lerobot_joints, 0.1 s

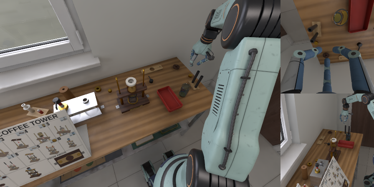R joints 39 30 81 8 58 -92, 448 -359 220, 8 -3 -100, 66 75 3, 34, tips 0 -25 147, 22 13 146, -22 12 147. Torso joints 255. Base. Camera 41 181 713, 53 -23 -81, -40 -92 0
{"j1.pos": 39.2, "j2.pos": 29.6, "j3.pos": 80.9, "j4.pos": 8.4, "j5.pos": 58.2, "j6.pos": -91.7, "grip.pos": 24, "thumb_x.pos": 0.0, "thumb_y.pos": -24.7, "thumb_z.pos": 146.5, "index_x.pos": 21.9, "index_y.pos": 12.5, "index_z.pos": 146.4, "middle_x.pos": -21.9, "middle_y.pos": 12.4, "middle_z.pos": 146.7, "t1.pos": 254.8, "forward.pos": 0.0, "left.pos": 0.0, "turn_left.pos": 0.0}

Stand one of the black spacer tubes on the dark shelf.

{"j1.pos": 42.0, "j2.pos": 36.6, "j3.pos": 73.6, "j4.pos": 7.4, "j5.pos": 61.5, "j6.pos": -88.9, "grip.pos": 25, "thumb_x.pos": 0.0, "thumb_y.pos": -25.0, "thumb_z.pos": 146.6, "index_x.pos": 22.6, "index_y.pos": 13.2, "index_z.pos": 146.9, "middle_x.pos": -22.0, "middle_y.pos": 12.4, "middle_z.pos": 146.7, "t1.pos": 254.8, "forward.pos": 0.0, "left.pos": 0.1, "turn_left.pos": 0.0}
